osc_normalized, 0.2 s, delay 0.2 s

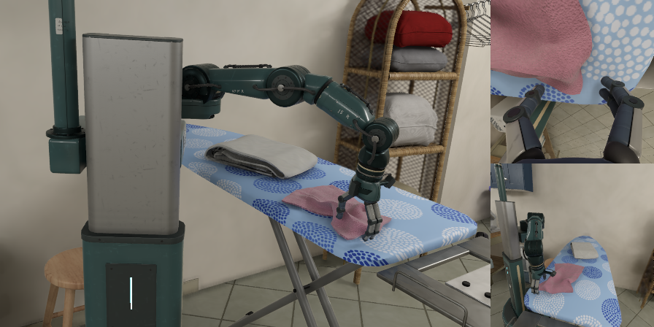R -123 -507 934, 15 9 -98, -84 -52 -17, 78, tips 0 -47 123, 10 46 123, -10 46 123. Camera -1167 -163 1385, 95 -8 -29, -6 -100 6

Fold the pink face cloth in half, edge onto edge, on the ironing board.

[-0.023, -0.008, 0.014, 0.000, 0.000, 0.000, -0.49, 0.000, 0.000, 0.000, 0.000, 0.000, 0.000, 0.000, 0.000, 0.000]
